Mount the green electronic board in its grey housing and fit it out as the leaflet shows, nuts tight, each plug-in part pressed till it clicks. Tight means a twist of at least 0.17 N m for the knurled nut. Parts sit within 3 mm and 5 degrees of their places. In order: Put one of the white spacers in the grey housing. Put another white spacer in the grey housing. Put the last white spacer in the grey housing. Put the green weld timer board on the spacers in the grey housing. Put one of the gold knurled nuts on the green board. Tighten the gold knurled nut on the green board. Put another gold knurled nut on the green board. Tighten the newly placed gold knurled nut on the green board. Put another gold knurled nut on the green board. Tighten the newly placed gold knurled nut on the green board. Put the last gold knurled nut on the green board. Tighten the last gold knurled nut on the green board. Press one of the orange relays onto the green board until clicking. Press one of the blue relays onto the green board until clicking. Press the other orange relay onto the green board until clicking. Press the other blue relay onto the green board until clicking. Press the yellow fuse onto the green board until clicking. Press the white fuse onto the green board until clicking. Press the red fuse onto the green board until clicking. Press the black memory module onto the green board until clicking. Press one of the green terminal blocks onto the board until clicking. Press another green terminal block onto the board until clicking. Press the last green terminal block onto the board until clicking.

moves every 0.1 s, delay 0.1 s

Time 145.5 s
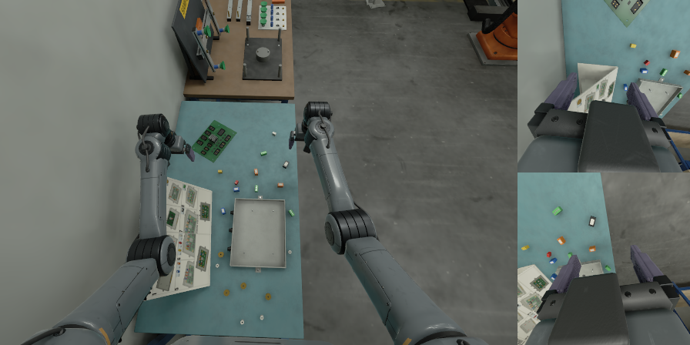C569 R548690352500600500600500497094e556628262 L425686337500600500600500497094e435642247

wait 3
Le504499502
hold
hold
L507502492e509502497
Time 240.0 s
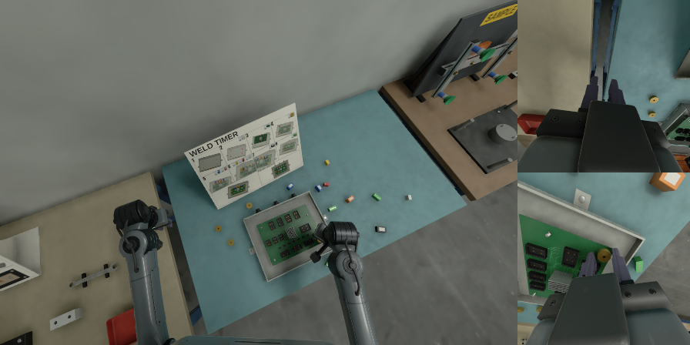C568 R560707265500600500588500452031e564645174 L415697277500600500594500534022e444648191

R500500500500450500500
R500500500500450500500
R500500501500449500500
R500500501500449500500
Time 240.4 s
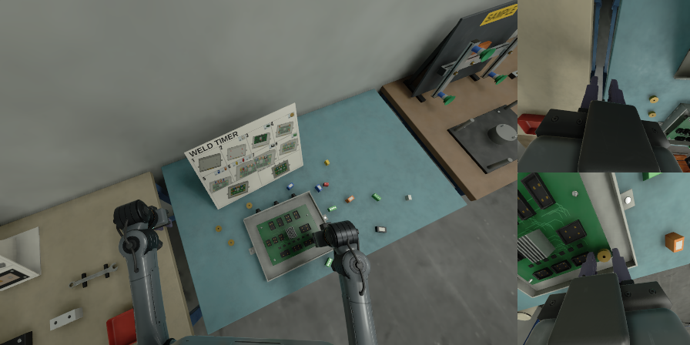C568 R560707265500600500596500528031e560645174 L415697277500600500594500534022e444648191

R500500500500449500500
R500500499499449500500e488503508
R500500500499450500500
R500500501500450500500
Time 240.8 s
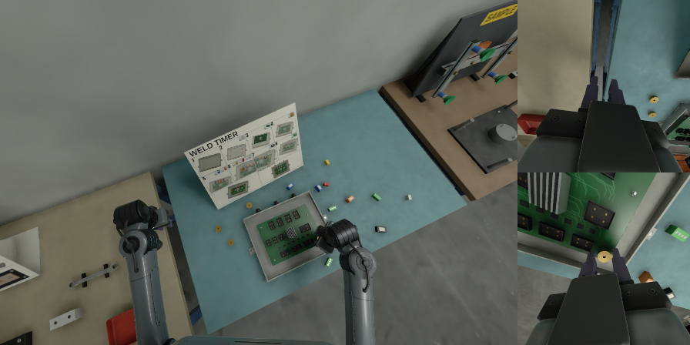C568 R560707265500600500547500588031e556646177 L415697277500600500594500534022e444648191

R500501500500449500500
R500501500500449500500
R500500500500453500500
R500500500500472500500
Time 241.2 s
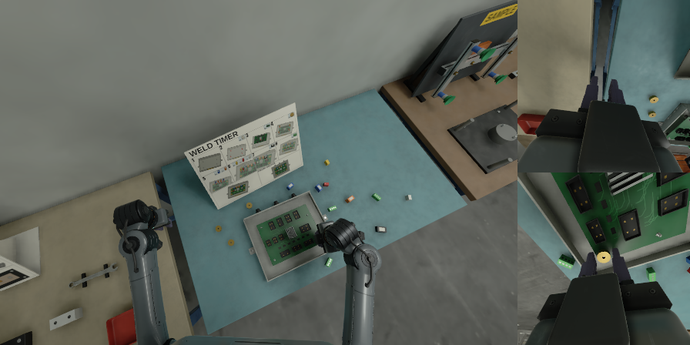C568 R560707265500600500472500596031e552647181 L415697277500600500594500534022e444648191

R500500500500491500500
hold
hold
R500500500500500500482
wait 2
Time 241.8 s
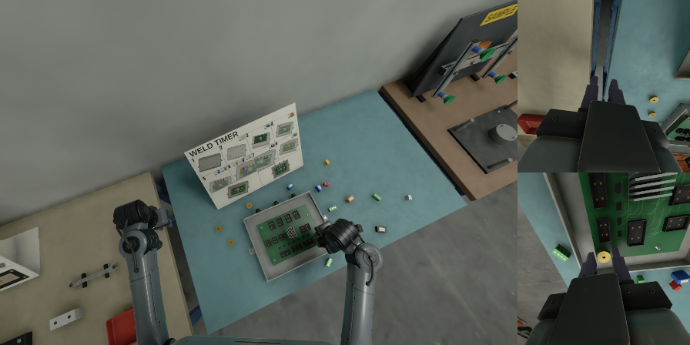C568 R560707265500600500456500590031e551647182 L415697277500600500594500534022e444648191

hold
hold
hold
R500500500500504500500
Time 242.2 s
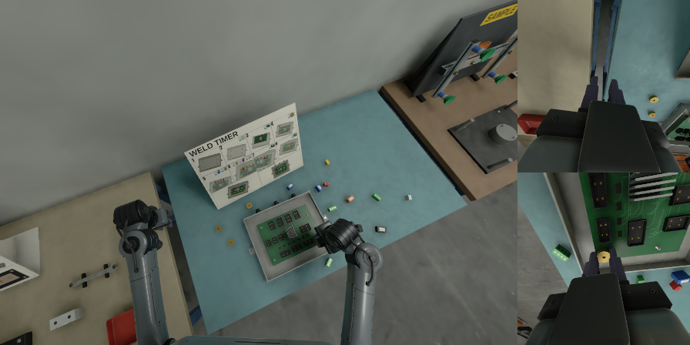C568 R560707265500600500456500590022e551647182 L415697277500600500594500534022e444648191

R500500500500522500500
R500501500500541500500
R500501500500550500500
R500500500500551500500
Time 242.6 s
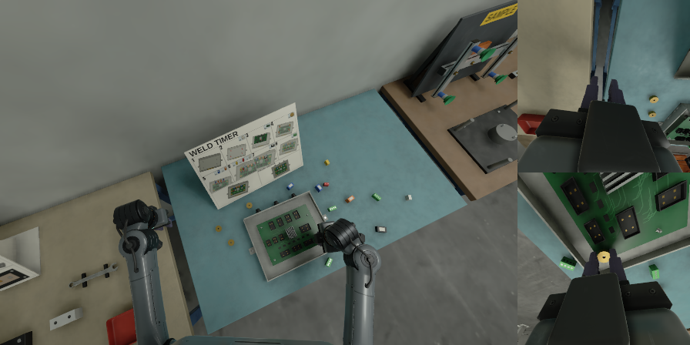C568 R560707265500600500497500600022e553646180 L415697277500600500594500534022e444648191

R500501500500551500500
R500501500500551500500
R500501500500551500500
R500500500500551500500
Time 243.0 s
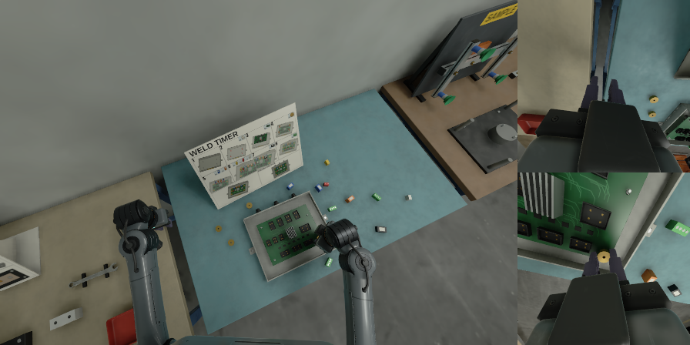C568 R560707265500600500569500572022e556646177 L415697277500600500594500534022e444648191

R500500500500551500500
R500501500500551500500
R500501500500551500500
R500500500500551500500
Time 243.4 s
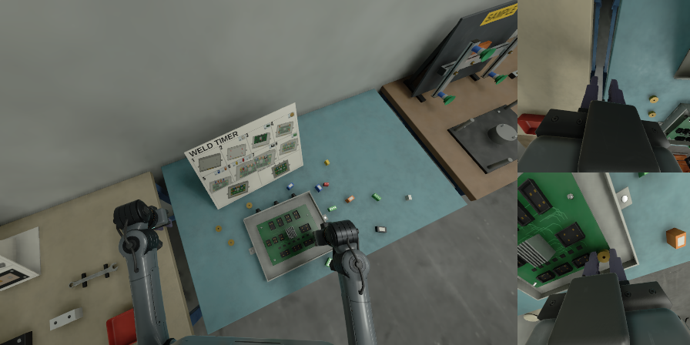C568 R560707265500600500600500502022e560645175 L415697277500600500594500534022e444648191

R500500500500551500500
R500501500500551500500
R500501500500550500500
R500500500500550500500
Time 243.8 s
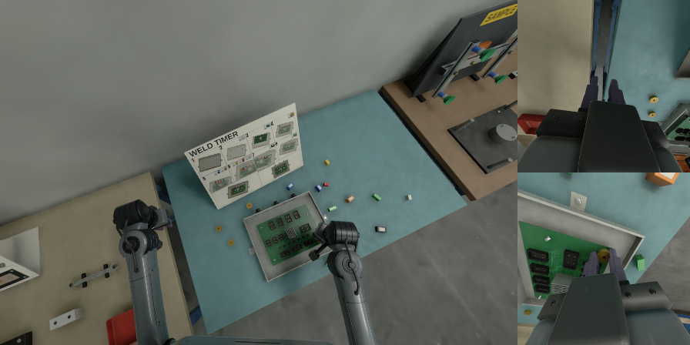C568 R560707265500600500572500431022e563645175 L415697277500600500594500534022e444648191

R500501500500551500500
R500501500500551500500
R500501500500551500500
R500500500500551500500
